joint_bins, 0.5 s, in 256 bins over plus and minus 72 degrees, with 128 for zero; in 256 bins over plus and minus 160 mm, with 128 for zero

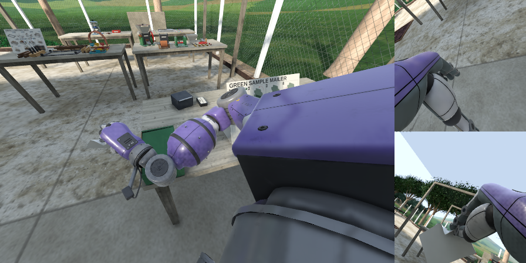R joints 87 57 -96 132 -47 -82 103, 529 -154 1001, 90 0 -44, 44 0 90, 0, tips 14 42 124, 25 45 124, 5 50 124, -12 49 120. L joints 69 83 -49 131 58 -60 41, 436 275 917, -4 1 -100, -98 21 4, 96, tips 15 12 123, 21 -105 125, 4 -106 125, -12 -106 122. Torso joints 405. Base. Head -57 43. Camera 140 -71 1291, 40 -61 -68, -84 -54 0

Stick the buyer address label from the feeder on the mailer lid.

128 128 128 128 128 128 128 0 130 130 127 129 129 129 128 125 126 128 128 128 128 128 128 128 128 127 128 255 128 128 128 128 128 128 128 128 128 128 128 128 128 140 174 106 128 128
